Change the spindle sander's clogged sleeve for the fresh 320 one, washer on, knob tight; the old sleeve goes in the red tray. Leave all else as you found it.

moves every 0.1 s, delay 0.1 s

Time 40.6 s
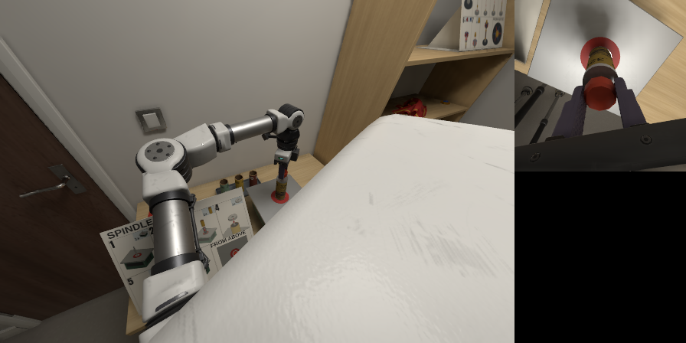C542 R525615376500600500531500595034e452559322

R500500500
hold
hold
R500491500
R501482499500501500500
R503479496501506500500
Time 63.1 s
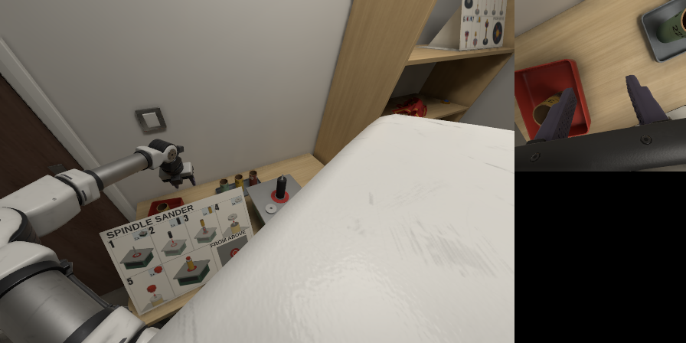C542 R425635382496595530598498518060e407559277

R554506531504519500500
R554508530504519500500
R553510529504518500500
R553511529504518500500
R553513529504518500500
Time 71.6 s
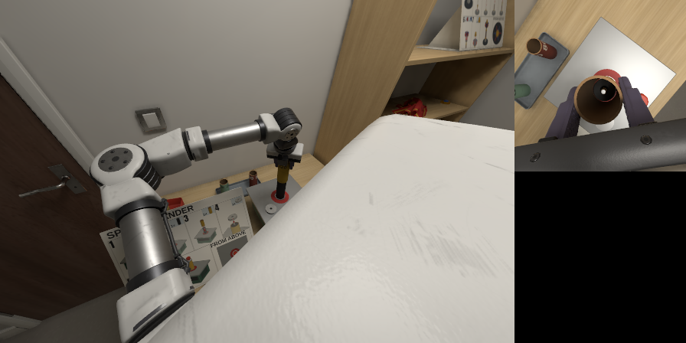C542 R526606377512591539596500473043e438557313

R500534500
R500538499
R500537500
R500533500
R500525500
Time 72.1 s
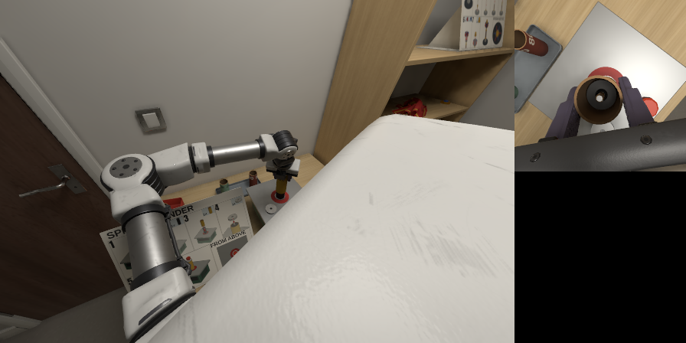C542 R525623377511591539596500473043e438565315

R500517499
R500508500
R500503500
hold
hold
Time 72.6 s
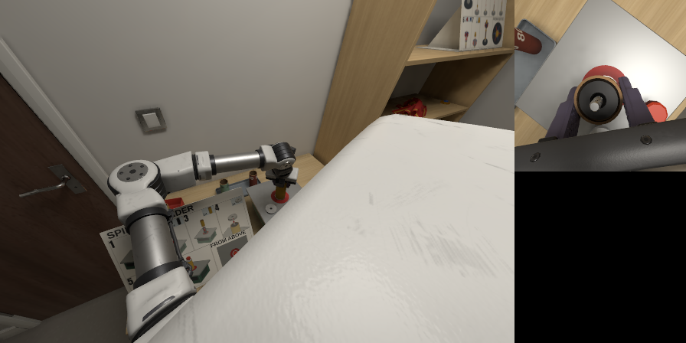C542 R525630377512591540596500473043e437569316

R500501500500500500517
hold
hold
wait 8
R500499501
hold
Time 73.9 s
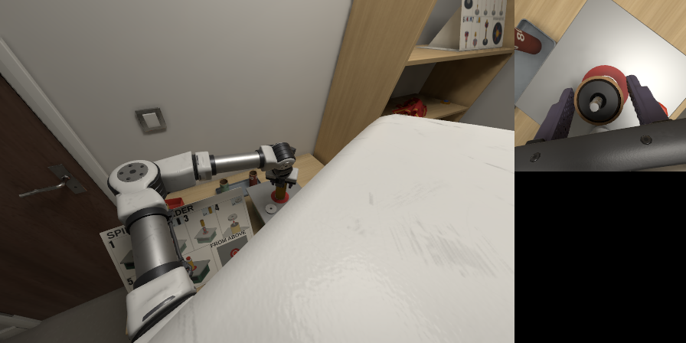C542 R525631377512591540596500473060e437569315

hold
hold
R500487499
R499474498500498500503
R494467490502493500500
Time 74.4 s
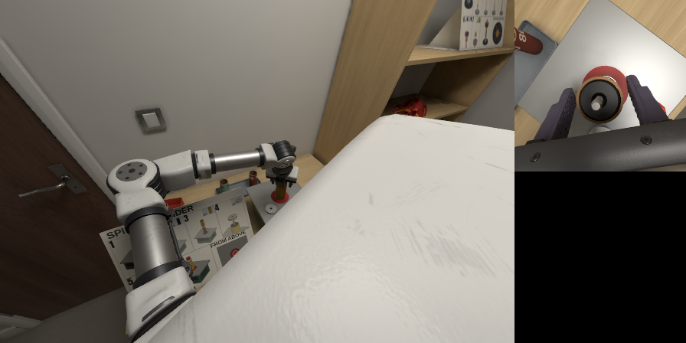C542 R526627377512591540596500473060e437568315

R488473481503487500500
R482495472503484500500
R480520468503483500500
R480538469503483500500
R483542474503484500500
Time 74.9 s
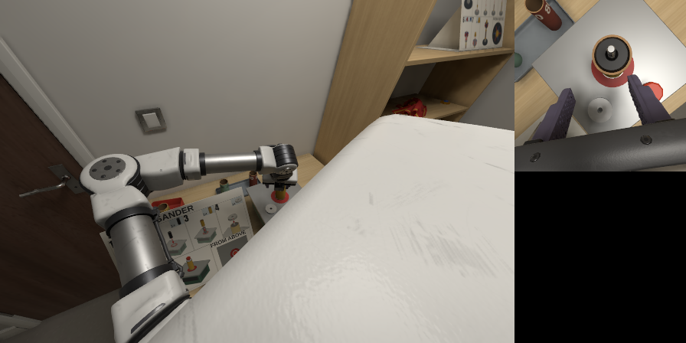C542 R518624366502589546600500496063e433561311

R489537482502488500500
R494529490502491500500
R498517496
hold
hold
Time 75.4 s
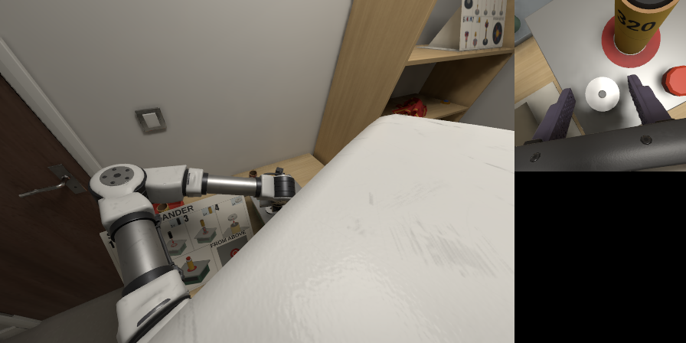C542 R514639359494587549599500512063e432568311

hold
R499507500
R499514500499500501500
R499517500
R500514500
R500509500
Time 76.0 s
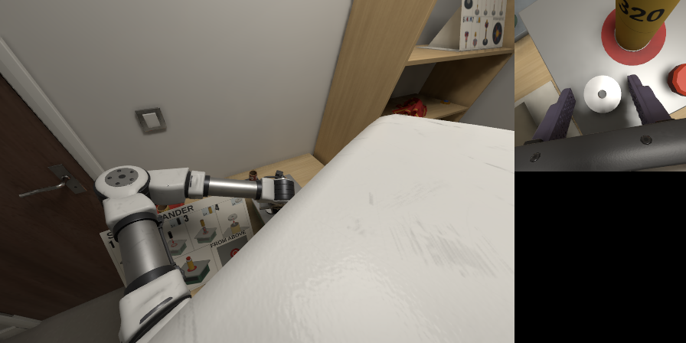C542 R514643359493587548599501512063e432570312

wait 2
R500499500500500500460
R500500500500500500460
R500500500500500500460
hold
R500500500500500500460
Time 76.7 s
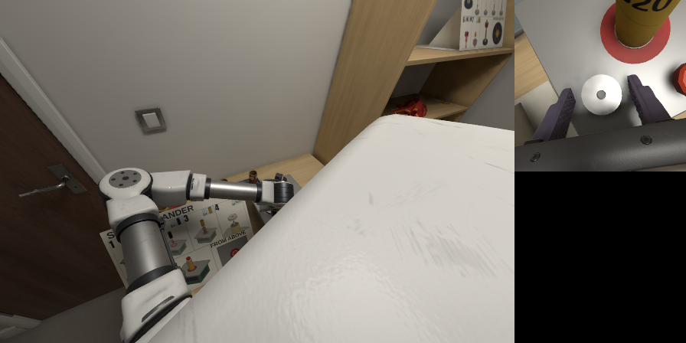C542 R514645359494588548599501512061e432571312

R500500500500500500460
R500500500500500500490
R500500500500500500490
R500500500500500500490
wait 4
R500486500500502500500
R501471501500505500500
R502456503500509500500
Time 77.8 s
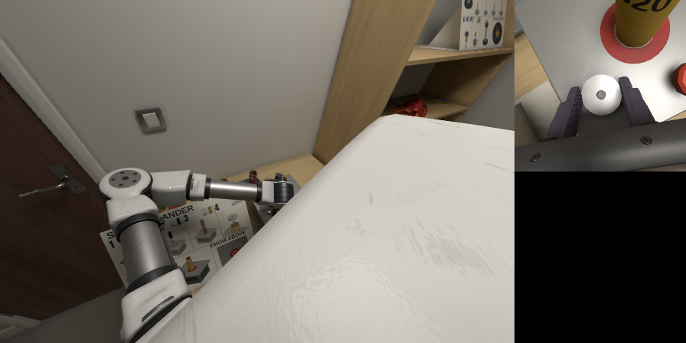C542 R514644359494588548599501511044e432570312

R505450505500512500500
R508447511500514500500
R511449517500515500500
R517457527500515500500
R521468534500514500500
